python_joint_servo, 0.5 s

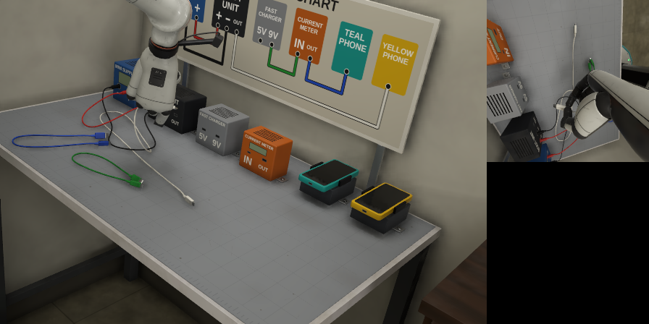R joints 3 21 98 0 74 84, 649 95 145, 29 76 -58, -35 -48 -81, 0, tips 25 57 154, 26 78 156, 9 64 89, -15 61 80, -31 59 72. Torso joints 460. Base. Camera 170 -1178 674, 45 78 -44, 89 -44 14
arm.servo_j([0.052, 0.358, 1.702, 0.009, 1.298, 1.463])
arm.gripper.move(0.000)
arm.move_thumb(0.025, 0.057, 0.154)
arm.move_index(0.026, 0.078, 0.156)
arm.move_middle(0.009, 0.064, 0.089)
arm.move_ring(-0.015, 0.061, 0.080)
arm.move_little(-0.031, 0.059, 0.072)
torso.move(0.460)
base.move(0.000, 0.000, 0.000)

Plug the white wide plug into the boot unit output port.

arm.servo_j([0.078, 0.443, 1.812, 0.415, 1.226, 0.992])
arm.move_thumb(0.026, 0.065, 0.150)
arm.move_index(0.028, 0.072, 0.153)
arm.move_ring(-0.015, 0.062, 0.080)
